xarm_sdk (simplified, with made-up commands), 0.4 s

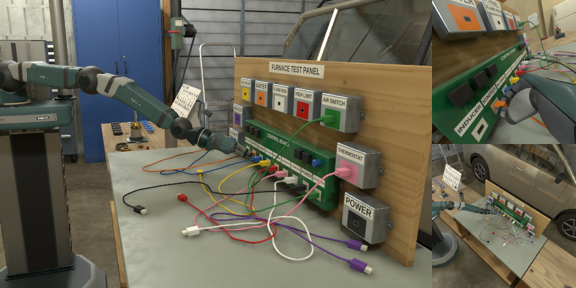R 514 757 64, -10 89 -45, 99 12 1, 1, tips 15 38 123, 15 64 126, 6 45 62. Base. Camera 1624 282 395, -92 30 -24, 31 95 0
arm.set_servo_cartesian([514.0, 756.7, 64.1, 178.2, -63.2, 98.8])
arm.set_gripper_position(12)
arm.move_thumb(15.0, 38.1, 122.6)
arm.move_index(15.0, 64.2, 125.6)
arm.move_middle(6.4, 44.8, 62.3)
base.move(0.0, 0.0, 0.0)

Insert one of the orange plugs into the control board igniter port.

arm.set_servo_cartesian([502.6, 769.9, 62.8, 178.4, -63.2, 99.5])
arm.set_gripper_position(0)
arm.move_thumb(21.1, 74.9, 101.3)
arm.move_index(24.9, 19.2, 100.0)
arm.move_middle(6.3, 44.9, 62.2)
